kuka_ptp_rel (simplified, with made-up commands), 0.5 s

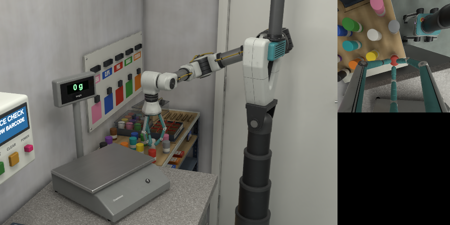R joints 67 -5 -90 95 67 -94 -50, 413 229 101, 0 0 -100, -86 51 0, 18, tips 0 -15 200, 13 8 199, -13 8 199. Torso joints 504. Base. Camera -603 1605 878, 52 -78 -35, -83 -56 0

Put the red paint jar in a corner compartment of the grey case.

PTP_REL {A1 -0.19, A2 -0.27, A3 -0.35, A4 -0.42, A5 -0.14, A6 0.24, A7 -0.64}
GRIP(18.1)
